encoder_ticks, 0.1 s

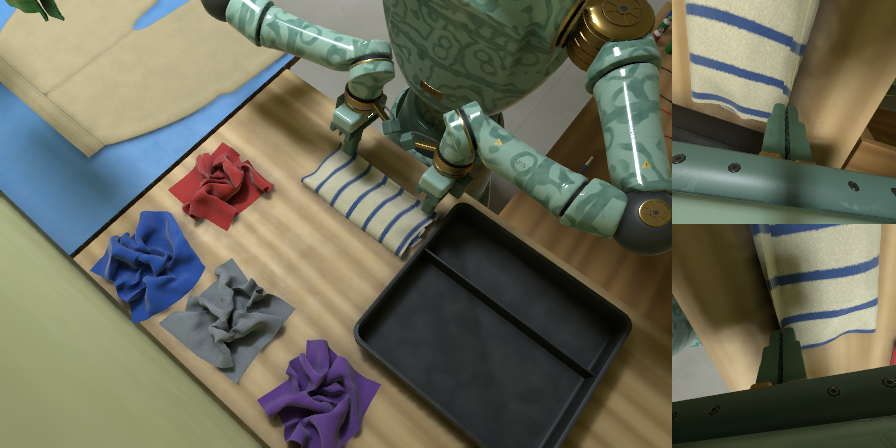R joints 93 20 -97 127 98 -110 53, 389 -37 28, 22 2 -98, 98 -1 22, 2. L joints 96 46 -102 139 92 -102 38, 391 163 26, 22 1 -97, -97 1 -22, 2. Torso joints 214. Base. Camera 856 304 933, -32 -26 -91, -65 76 1
3109,2281,940,3494,3165,801,2656,2,3146,2573,885,3633,3093,891,2476,2,214,0,0,2048

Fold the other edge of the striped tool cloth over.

3104,2288,958,3470,3214,822,2611,0,3156,2571,894,3606,3164,906,2436,0,214,0,0,2048
